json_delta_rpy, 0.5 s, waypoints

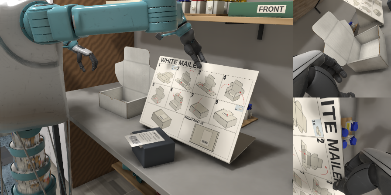R 540 -390 1086, -27 -73 -63, 87 9 -48, 0, tips 16 40 124, 21 52 126, 4 51 125. L 405 254 973, 12 -12 -99, -70 70 -17, 35, tips 15 -22 124, 21 -72 125, 4 -72 125. Base. Camera -176 -942 1269, 60 72 -33, 77 -64 2

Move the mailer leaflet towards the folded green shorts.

{"right": {"position": {"x": -78.1, "y": -171.1, "z": 5.3}, "rotation": {"roll": -0.4, "pitch": -0.1, "yaw": -22.4}, "thumb": {"thumb_x": 3.0, "thumb_y": 39.0, "thumb_z": -23.0}, "index": {"index_x": -2.5, "index_y": -29.1, "index_z": -17.0}, "middle": {"middle_x": 0.5, "middle_y": -11.9, "middle_z": -6.8}}, "left": {"position": {"x": -0.2, "y": 0.2, "z": 0.0}, "thumb": {"thumb_x": 0.3, "thumb_y": -0.2, "thumb_z": -0.1}, "index": {"index_x": 0.0, "index_y": -0.1, "index_z": 0.0}}, "base": {"forward": -0.2, "left": 0.1, "turn_left": 0.0}}
